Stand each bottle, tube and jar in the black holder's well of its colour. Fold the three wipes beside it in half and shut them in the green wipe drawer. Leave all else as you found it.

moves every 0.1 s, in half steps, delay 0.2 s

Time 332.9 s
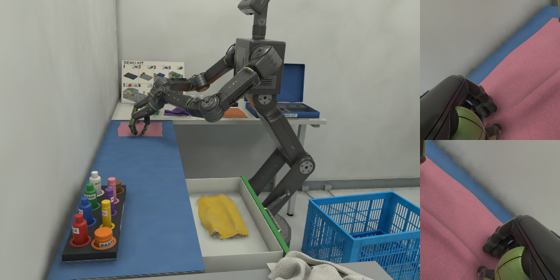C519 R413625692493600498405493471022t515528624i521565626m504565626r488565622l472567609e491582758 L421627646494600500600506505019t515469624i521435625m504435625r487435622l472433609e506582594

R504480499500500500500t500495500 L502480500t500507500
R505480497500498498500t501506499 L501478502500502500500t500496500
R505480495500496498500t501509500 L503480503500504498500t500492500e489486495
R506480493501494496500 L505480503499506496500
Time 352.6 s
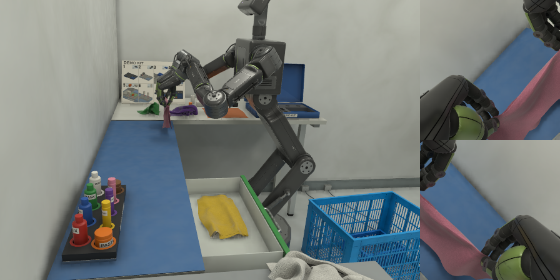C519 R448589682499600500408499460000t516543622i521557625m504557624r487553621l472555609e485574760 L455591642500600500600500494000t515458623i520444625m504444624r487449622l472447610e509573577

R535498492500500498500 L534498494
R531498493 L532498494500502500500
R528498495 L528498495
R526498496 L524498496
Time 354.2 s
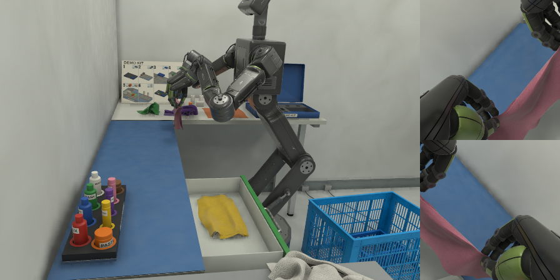C519 R460589679500600500409500460000t516543622i521557625m504557624r487553621l472555609e486577757 L468591640500600500600500493000t515458623i520444625m504444624r487449622l472447610e515575572

hold
hold
B500501500
B500504500
B499510500
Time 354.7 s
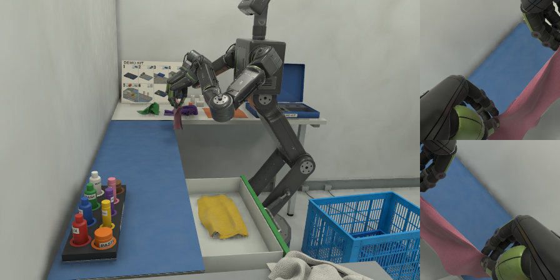C519 R460589679500600500409500460000t516543622i521557625m504557624r487553621l472555609e486577757 L468591640500600500600500493000t515458623i520444625m504444624r487449622l472447610e515575572

B499517500
B498524500
B498529500
B497535501
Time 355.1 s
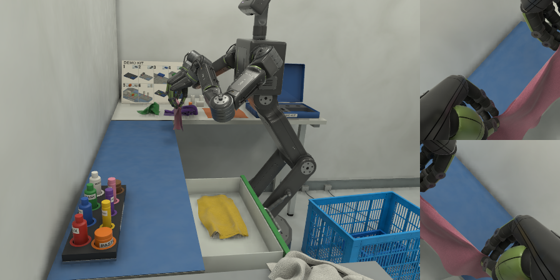C519 R461589676500600499408500460000t516543622i521557625m504557624r487553621l472555609e487577753 L468591637500600500600500493000t515458623i520444625m504444624r487449622l472447610e516575568

B497540501
B497545500
B497549500
B496553500
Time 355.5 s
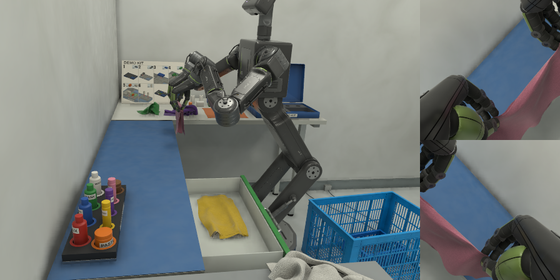C519 R464589661500600500409500459000t516543622i521557625m504557624r487553621l472555609e490577739 L472591622500600500600500493000t515458623i520444625m504444624r487449622l472447610e520575554

B496557501
B496560501
B495563501
B495565500
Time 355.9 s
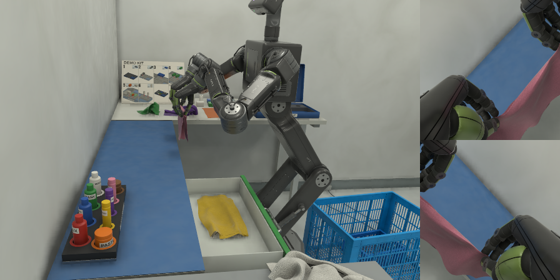C519 R469589639500600500409500459000t516543622i521557625m504557624r487553621l472555609e495577717 L477591599500600500600500493000t515458623i520444625m504444624r487449622l472447610e525575532

B495567500
B495568500
B495569501
B496569501
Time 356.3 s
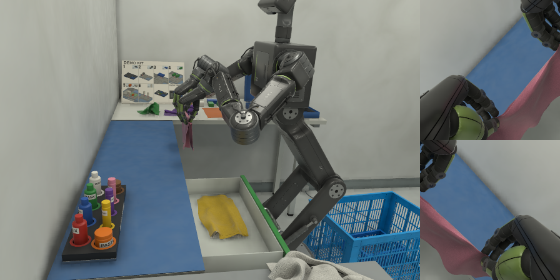C519 R476589611500600500409500459000t516543622i521557625m504557624r487553621l472555609e502577689 L484591572500600500600500493000t515458623i520444625m504444624r487449622l472447610e532575504

B496568501
B495567500
B495565500
B495563500
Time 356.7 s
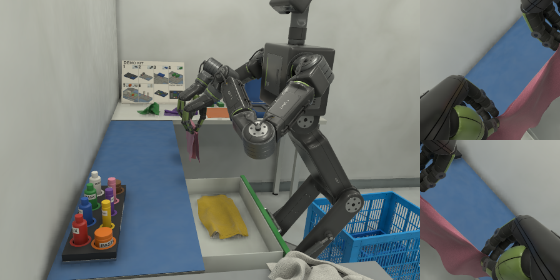C519 R483589582500600500409500459000t516543622i521557625m504557624r487553621l472555609e509577660 L491591542500600500600500493000t515458623i520444625m504444624r487449622l472447610e539575475

L501498502 B496560501
B496556501
B496552501
B496548500
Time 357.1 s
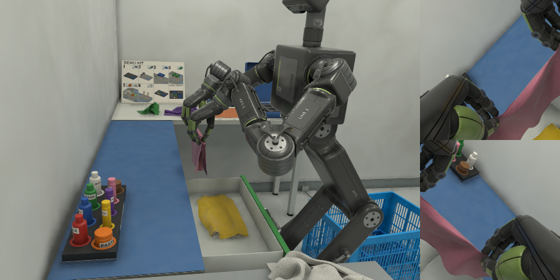C519 R490589555500600500409500459000t516543622i521557625m504557624r487553621l472555609e515577633 L498591515500600500600500493000t515458623i520444625m504444624r487449622l472447610e546575448

B497544500
B498539500
B498533500
B498527500
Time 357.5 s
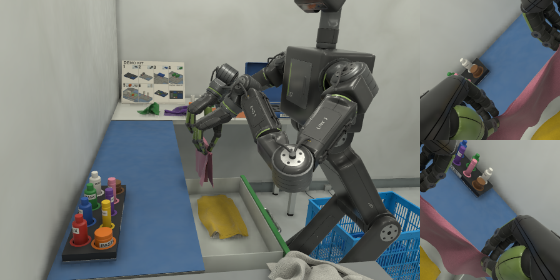C519 R495589534500600500409500459000t516543622i521557625m504557624r487553621l472555609e520577612 L503591495500600500600500493000t515458623i520444625m504444624r487449622l472447610e551575428

B498521500
B499515500
B499510500
hold
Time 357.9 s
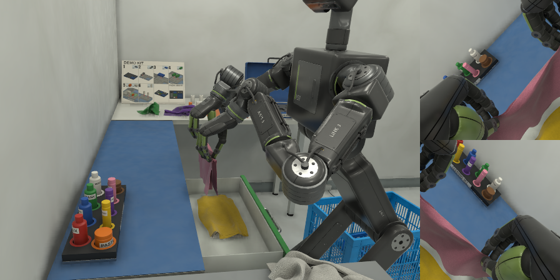C519 R498589522500600500409500459000t516543622i521557625m504557624r487553621l472555609e523577601 L506591482500600501600500493000t515458623i520444625m504444624r487449622l472447610e554575416

hold
hold
hold
hold
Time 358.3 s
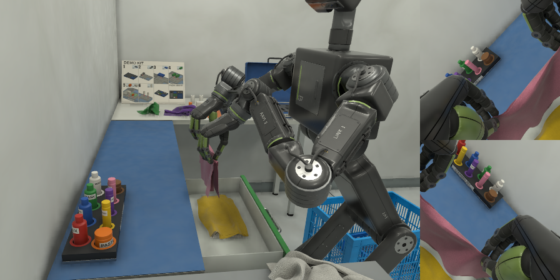C519 R499589520500600500409500459000t516543622i521557625m504557624r487553621l472555609e524577598 L507591480500600500600500493000t515458623i520444625m504444624r487449622l472447610e555575413

hold
hold
hold
hold
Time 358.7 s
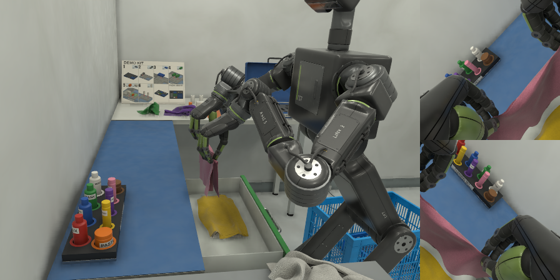C519 R498589520500600500409500459000t516543622i521557625m504557624r487553621l472555609e524577598 L507591480500600500600500493000t515458623i520444625m504444624r487449622l472447610e555575413

hold
R510502503501500498500 L507502504501500498500
R517506506501500496500 L515506506
R521510507503500497500 L521510507499500496500
R523512508503500497500 L523512508499500496500
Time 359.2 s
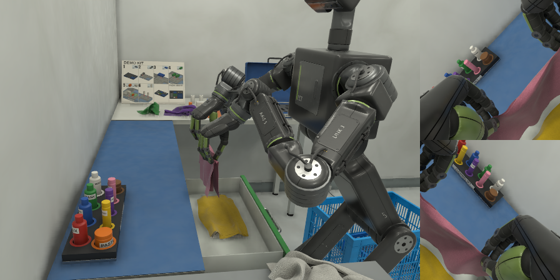C519 R500589520501600500409501459000t516543622i521557625m504557624r487553621l472555609e524577598 L507591481501600501600499493000t515458623i520444625m504444624r487449622l472447610e555575413

R525514508502500494500 L524512510500502494500
R526514511502502492500 L526514511500502494500
R526512511503502495500 L526514511500500494500
R527512509503500495500 L527514509500500494500
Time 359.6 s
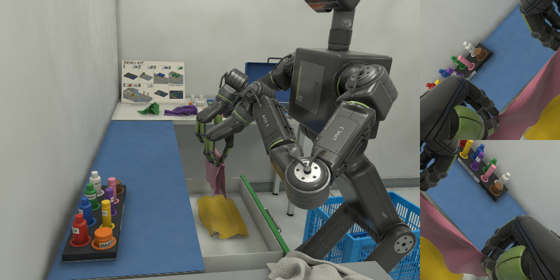C519 R504593522504600502409505459000t516543622i521557625m504557624r487553621l472555609e526579599 L512594483505600500600495493000t515458623i520444625m504444624r487449622l472447610e555577414

R527514509503500495500 L527514509500500494500
R527514509503500495500e503494513 L526514511500500494500
R527512509503500495500e497484518 L524512510499500496500
R527512509502500494500e500490515 L524512510499500496500e496496499
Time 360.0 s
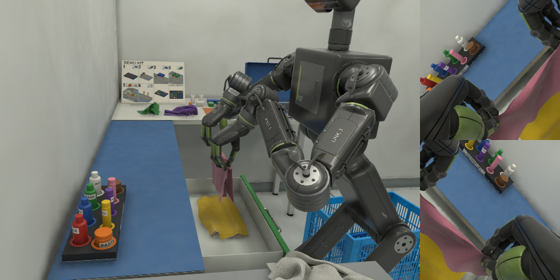C519 R510596524508600504409509460000t516543622i521557625m504557624r487553621l472555609e528580601 L518598485510600500599490493000t515458623i520444625m504444624r487449622l472447610e556579416

R525516508502500494500 L525516508499500496500e494488492
R525518507 L523518506499500496500e500494492
R524518504501500498500 L522518504
R522522504 L522520504
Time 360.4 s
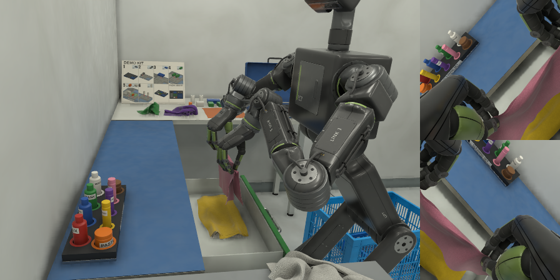C519 R515599526512599506409514460000t516543622i521557625m504557624r487553621l472555609e528579604 L523601487513599499599487493000t515458623i520444625m504444624r487449622l472447610e556579416

R520524503 L520522503
R520522503 L520522503
R522522504 L520524503
R522522504 L520522503
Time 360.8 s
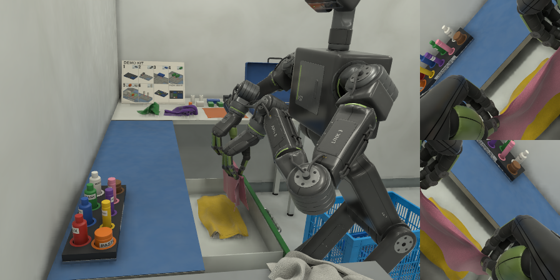C519 R519604527513599506409514460000t516543622i521557625m504557624r487553621l472555609e532581606 L527606488514599499599486493000t515458623i520444625m504444624r487449622l472447610e558581415

R516524502 L516524502
R508526500 L512526501
R502528501 L504526501
R498528499 L498524499
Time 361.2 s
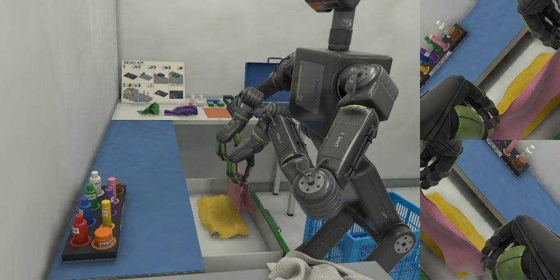C519 R523610528513599506409514460000t516543622i521557625m504557624r487553621l472555609e535584607 L530611488514599499599486493000t515458623i520444625m504444624r487449622l472447610e562583415

R498524499 L497524497
R501522496 L499522496
R503520495 L501520496
R505518495 L501518496
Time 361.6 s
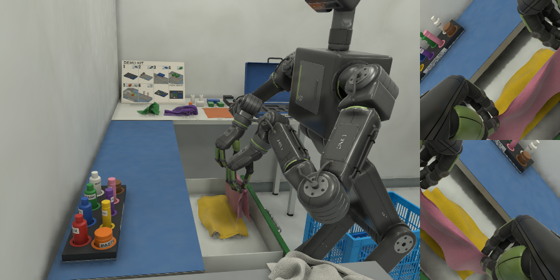C519 R522616527513599506409514460000t516543622i521557625m504557624r487553621l472555609e538585609 L530617488514599499599486493000t515458623i520444625m504444624r487449622l472447610e565585414

R503516497 L501516496
R503516497 L503514497
R503514497 L503512497
R502510499 L503510497
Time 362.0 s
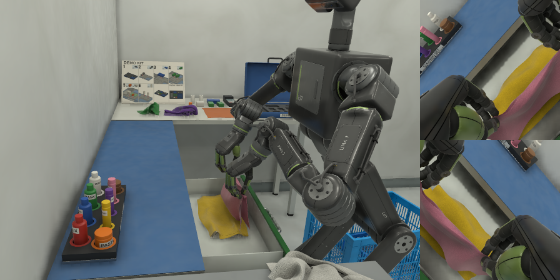C519 R523620526513599506409514460000t516543622i521557625m504557624r487553621l472555609e540586609 L530621487514599499599486493000t515458623i520444625m504444624r487449622l472447610e568586413

R502506501 L502506499
R502500501
R502498501
hold
